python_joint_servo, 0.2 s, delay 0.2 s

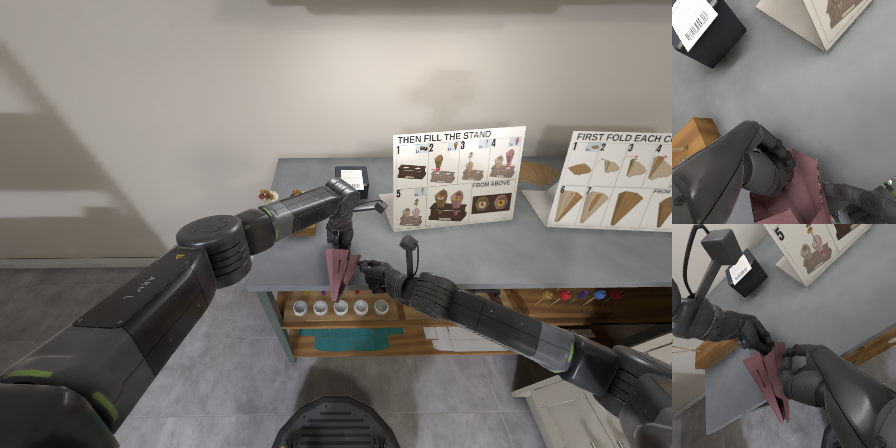R joints 28 45 -62 118 22 -48 136, 409 -49 65, 17 88 -44, 74 -41 -54, 0, tips 33 78 95, 30 110 122, 5 40 64, -10 38 58, -22 38 55. L joints 69 -2 -86 44 69 -75 45, 512 -28 13, -54 3 -84, -84 4 54, 0, tips 14 -38 123, 23 -46 124, 6 -46 123, -10 -41 61, -22 -40 55. Torso joints 388. Base. Head 0 47. Camera 71 -2 630, 68 0 -73, 0 -100 0
right.servo_j([0.494, 0.782, -1.078, 2.060, 0.379, -0.834, 2.369])
right.gripper.move(0.000)
right.move_thumb(0.033, 0.078, 0.095)
right.move_index(0.030, 0.110, 0.122)
right.move_middle(0.005, 0.040, 0.064)
right.move_ring(-0.010, 0.038, 0.058)
right.move_little(-0.022, 0.038, 0.055)
left.servo_j([1.204, -0.038, -1.509, 0.768, 1.200, -1.308, 0.793])
left.gripper.move(0.000)
left.move_thumb(0.014, -0.038, 0.123)
left.move_index(0.023, -0.046, 0.124)
left.move_middle(0.006, -0.046, 0.123)
left.move_ring(-0.010, -0.041, 0.061)
left.move_little(-0.022, -0.040, 0.055)
torso.move(0.388)
base.move(0.000, 0.000, 0.000)
head.move(-0.004, 0.823)

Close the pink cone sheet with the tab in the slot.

right.servo_j([0.337, 0.731, -1.002, 2.036, 0.168, -0.773, 2.514])
right.move_thumb(0.033, 0.078, 0.094)
right.move_index(0.029, 0.109, 0.121)
right.move_middle(0.005, 0.040, 0.063)
right.move_little(-0.021, 0.038, 0.055)
left.servo_j([1.197, -0.042, -1.511, 0.759, 1.202, -1.305, 0.788])
left.move_thumb(0.015, -0.041, 0.122)
left.move_index(0.024, -0.049, 0.125)
left.move_middle(0.006, -0.049, 0.125)
